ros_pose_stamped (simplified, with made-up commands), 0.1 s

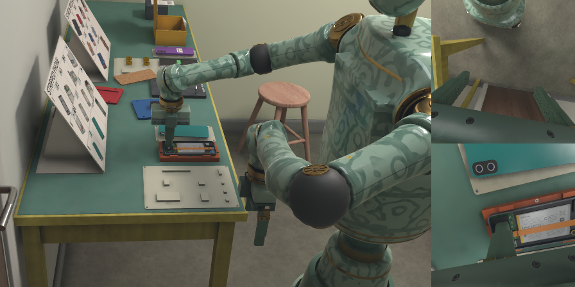R 503 -353 31, 0 -1 -100, -100 -4 0, 0. L 332 127 118, 0 0 -100, 0 100 0, 110. Base. Camera 581 1031 859, -14 -85 -51, -99 10 9
right_pose: {position: {x: 0.5029, y: -0.3527, z: 0.0312}, orientation: {x: 0.721, y: -0.693, z: 0.003, w: 0.001}}
right_gripper: {position: 0.0000}
left_pose: {position: {x: 0.3323, y: 0.1272, z: 0.1185}, orientation: {x: 0.000, y: 1.000, z: 0.002, w: 0.001}}
left_gripper: {position: 0.1100}
base: {forward: 0.0000, left: 0.0000, turn_left: 0.000}

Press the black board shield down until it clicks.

right_pose: {position: {x: 0.5013, y: -0.3560, z: 0.0327}, orientation: {x: 0.703, y: -0.711, z: 0.000, w: 0.001}}
right_gripper: {position: 0.0001}
left_pose: {position: {x: 0.3354, y: 0.1259, z: 0.1181}, orientation: {x: 0.000, y: 1.000, z: 0.003, w: 0.000}}
base: {forward: 0.0002, left: -0.0001, turn_left: 0.000}
